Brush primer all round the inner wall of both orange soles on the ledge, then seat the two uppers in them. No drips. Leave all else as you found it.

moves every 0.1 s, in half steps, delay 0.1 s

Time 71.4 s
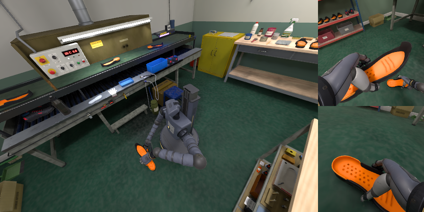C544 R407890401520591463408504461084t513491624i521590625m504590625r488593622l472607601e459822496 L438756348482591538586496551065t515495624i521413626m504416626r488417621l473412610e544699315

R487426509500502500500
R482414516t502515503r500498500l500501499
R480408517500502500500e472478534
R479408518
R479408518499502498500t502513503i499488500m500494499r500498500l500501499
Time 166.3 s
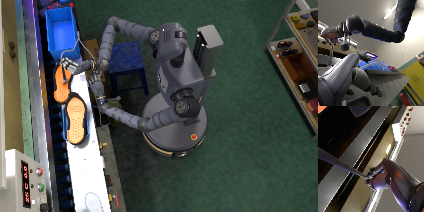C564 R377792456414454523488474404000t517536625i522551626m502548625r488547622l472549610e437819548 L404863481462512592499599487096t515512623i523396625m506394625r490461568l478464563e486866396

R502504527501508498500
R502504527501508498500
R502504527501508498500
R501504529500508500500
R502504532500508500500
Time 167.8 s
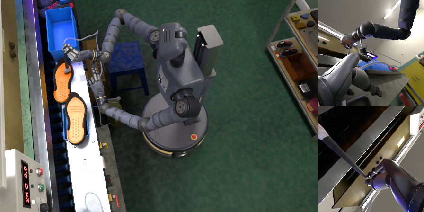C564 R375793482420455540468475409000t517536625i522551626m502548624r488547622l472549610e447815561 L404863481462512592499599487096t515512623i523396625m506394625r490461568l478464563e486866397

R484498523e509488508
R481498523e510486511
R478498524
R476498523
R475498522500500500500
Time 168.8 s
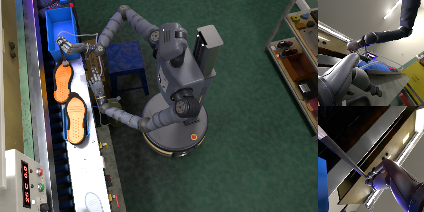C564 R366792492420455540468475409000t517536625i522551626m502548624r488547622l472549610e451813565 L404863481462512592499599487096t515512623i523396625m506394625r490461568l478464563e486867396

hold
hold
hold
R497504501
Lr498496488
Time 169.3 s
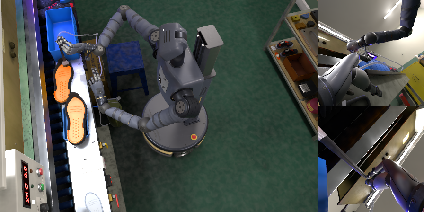C564 R366792492420455540468475409000t517536625i522551626m502548624r488547622l472549610e451813565 L404863481462512592499599487096t515512623i523396625m506394625r490461568l478464563e486867396

hold
hold
hold
R485502505 Ll501493493
R472500511
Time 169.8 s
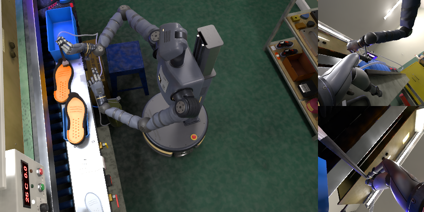C564 R366793492420455540468475409000t517536625i522551626m502548624r488547622l472549610e451813565 L404863481462511592499599487096t515512623i523396625m506394625r490461568l478464563e486866397

R472490511 Lr497496489
R483476508
R494472506
R499478506
R498488503
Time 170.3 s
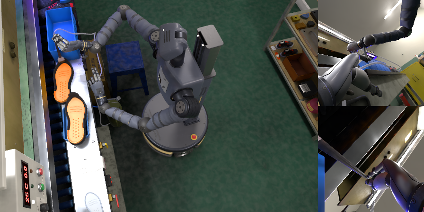C564 R361788494420455540468475409000t517536625i522551626m502548624r488547622l472549610e451811565 L404863481462511592499599487096t515512623i523396625m506394625r490461568l478464563e486867396

R494498501
R494512499
R498524496
R499530494
R499526494 Lr498496489
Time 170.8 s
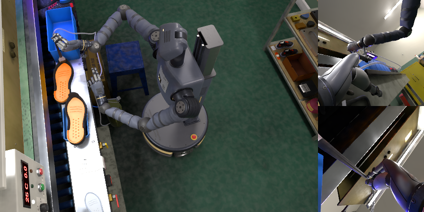C564 R361790494420455540468475409000t517536625i522551626m502548624r488547622l472549610e450813564 L404863481462511592499599487096t515512623i523396625m506394625r490461568l478464563e486867396

R484516492
R470508488
R462508481e474500474
R465506476
R473506479
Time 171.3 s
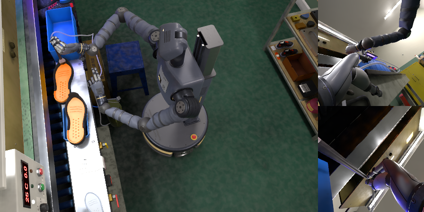C564 R356792491420455540468475409000t517536625i522551626m502548624r488547622l472549610e447814561 L404863481462511592499599487096t515512623i523396625m506394625r490461568l478464563e486866397

R482506484
R483508482
R480508476
R478508470
R480510468
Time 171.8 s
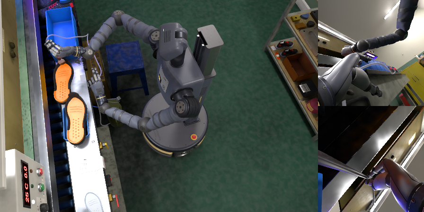C564 R351792485421455540468475409000t517536625i522551626m502548624r488547622l472549610e442815555 L404863481462511592499599487096t515512623i523396625m506394625r490461568l478464563e486866397

R480508464
R483506463
R489504468
R496502472500498500500
R502500471500496500500
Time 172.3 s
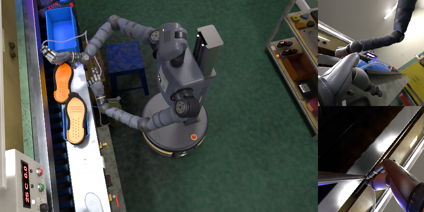C564 R347793475420455540468475409000t517536625i522551626m502548624r488547622l472549610e435817546 L404863481462511592499599487096t515512623i523396625m506394625r490461568l478464563e486866397

R505502470500492500500 Ll502493492
R507502469500490500500
R509500470500490500500e494494491
R510498469500490500500
R510498469500490500500
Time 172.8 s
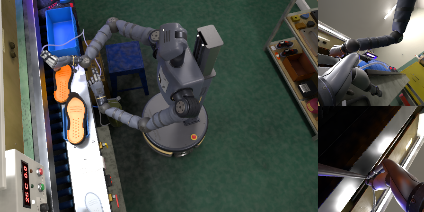C564 R349793468418455535474475407000t517536625i522551626m502548624r488547622l472549610e434817544 L404863481462511592499599487096t515512623i523396625m506394625r490461568l478464562e486866397

R509500470499490502500
R509500470499490502500 Lr497496490
R509498470500490500500
R512496470500490500500
R511498471500492500500
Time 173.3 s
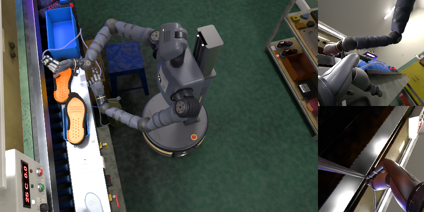C564 R353792458415454527484474405000t517536625i522551626m502548624r488547622l472549610e432818541 L404863481462511592499599487096t515512623i523396625m506394625r490461568l478464562e486867397

R510500473500492500500 L499504502500504496500
R506500475500492500500 L499506502496504491500
R505498477500494500500 L499508502491504485500
R506498475500492500500e493494489 L499508502488504481500r498496489e495494466
R505498473499490502500e493494489 L500508500488504481500e493490465
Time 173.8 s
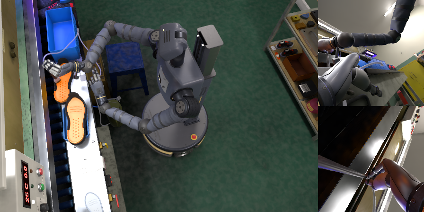C564 R355792450414454521491474404000t517536625i522551626m502548624r488547622l472549610e431818538 L405864481463519591506598482096t515512623i523396625m506394625r490460569l478463563e487867391

R502500482 L499508502492504486500
hold
Lr498497488
hold
Ll502494491
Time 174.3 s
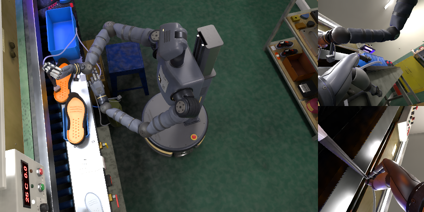C564 R356791447413454518494473404000t517536625i522551626m502548624r488547622l472549610e430818536 L405865481464525590512597478096t515512623i523396625m506394625r490460569l477463563e487867389

Lr499497488
Lr499497487
R499500502
hold
hold
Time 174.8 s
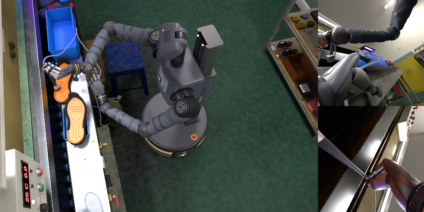C564 R356791447413454518494473404000t517536625i522551626m502548624r488547622l472549610e430818537 L405865481464525590512597478096t515512623i523396625m506394625r490460569l477463563e487867389

R497500501
hold
hold
R501500487500496500500 L500508500494504487500l502495491
R503498476500492500500 L502510501487504480500r498497487
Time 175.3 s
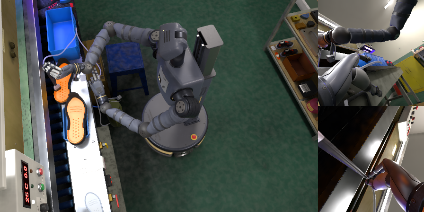C564 R356791447413454518495473404000t517536625i522551626m502548624r488547622l472549610e430818536 L405865481464525590513597478096t515512623i523396625m506394625r490460569l477463563e487866388

R504498474502492501500 L503510499486504477500
R503498476502494501500 L503510499486504477500l502494491e489486472
R503498476500492500500 L503510499486504477500e490486475
R504496474500492500500 L503510499486504477500e487482475
R506496475500494500500 L503508499486504477500e484476473
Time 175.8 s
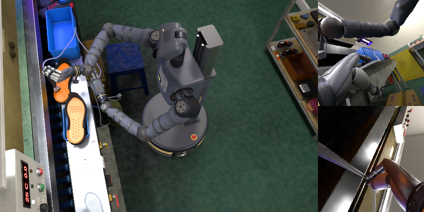C564 R357791440412453511502473404000t517536625i522551626m502548624r488547622l472549610e428818533 L406866480470543585529589465096t515512623i523396625m506394625r490460569l477464562e485863380

R506498475500494500500 L503508499486504477500e477470472
R508500476 L503508499486502477500l502494492e476466471
R509500477 L503508499486502477500e473460471
R516500470 L503508499486504477500e469452474
R520500463 L504508498486504477500l502494492e466446474
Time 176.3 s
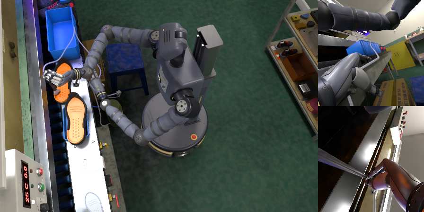C564 R360790433412453509505473404000t517536625i522551626m502548624r488547622l472549610e427819528 L407868479478558578543578454096t515512623i523396625m506394625r490461569l477464562e479854372

R524500465 L504506498487504475500e464440478
R527500472 L504506498487504475500
R533500478 L501506498
R537502485 L500506500497504486500
R548502499 Ll502495490
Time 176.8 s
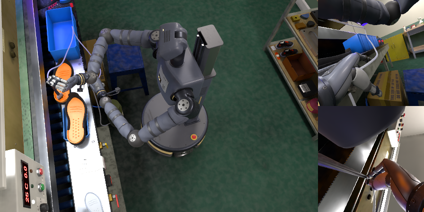C564 R368790425412453509505473404000t517536625i522551626m502548624r488547622l472549610e426820523 L408869479485567572551568448096t515512623i523396625m506394625r490461569l476463564e473844368

R553502514e506502518
R545500526e507494530
R530500531
R518500532 Lr499497487l502495490
R509502531
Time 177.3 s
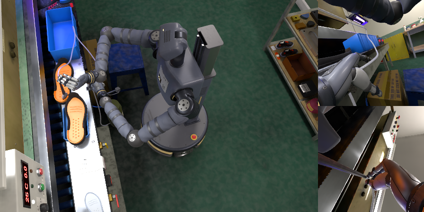C564 R380790430412453509505473404000t517536625i522551626m502548624r488547622l472549610e428819530 L408869478485568572552567447096t515512623i523396625m506394625r490461569l476463563e473844368

R502500532
R497500531
R497500531
R494502529
R487500518 Ll503495491
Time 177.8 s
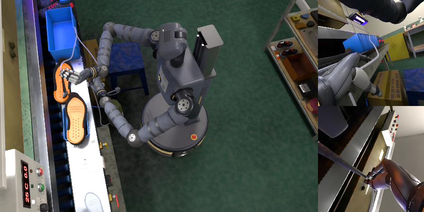C564 R380790439412453509505473404000t517536625i522551626m502548624r488547622l472549610e431819538 L408869478485568572552567447096t515512623i523396625m506394625r490461568l476463562e473844368

R480498506
R470496503
R466494502e497490498
R466482502e495482497
R470468503 Lr499496488l503495491
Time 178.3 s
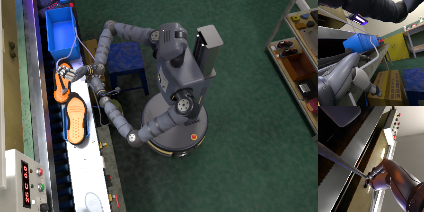C564 R374789440412453509505473404000t517536625i522551626m502548624r488547622l472549610e431817539 L408869478485568572552567447096t515512623i523396625m506394625r490461568l476464562e473844368

R480446502
R492428497
R493434489
R491452480
R492476486 Ll503494493
